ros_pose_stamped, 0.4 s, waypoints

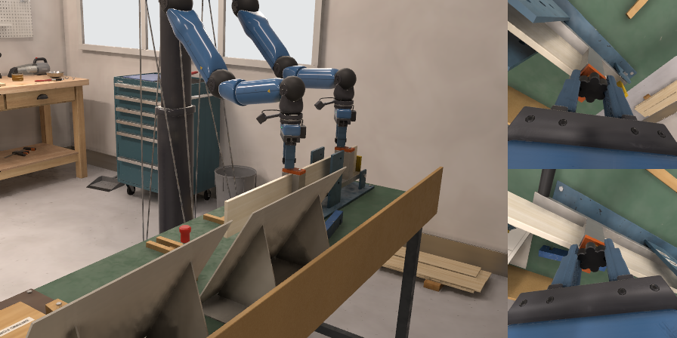R 641 -349 198, 0 0 -100, -60 80 0, 37. L 646 12 198, 0 0 -100, -52 86 0, 37. Base. Camera 1413 -1732 634, -52 81 -28, 83 55 3
right_pose: {position: {x: 0.6413, y: -0.3489, z: 0.1980}, orientation: {x: -0.316, y: 0.949, z: 0.000, w: 0.001}}
right_gripper: {position: 0.0371}
left_pose: {position: {x: 0.6465, y: 0.0118, z: 0.1979}, orientation: {x: -0.268, y: 0.964, z: 0.000, w: 0.001}}
left_gripper: {position: 0.0370}
base: {forward: 0.0000, left: 0.0000, turn_left: 0.000}

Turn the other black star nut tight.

right_pose: {position: {x: 0.6435, y: -0.3487, z: 0.1985}, orientation: {x: 0.159, y: 0.987, z: 0.004, w: -0.001}}
right_gripper: {position: 0.0280}
left_pose: {position: {x: 0.6463, y: 0.0097, z: 0.1985}, orientation: {x: 0.211, y: 0.977, z: 0.000, w: 0.001}}
left_gripper: {position: 0.0280}
base: {forward: 0.0001, left: 0.0001, turn_left: 0.000}
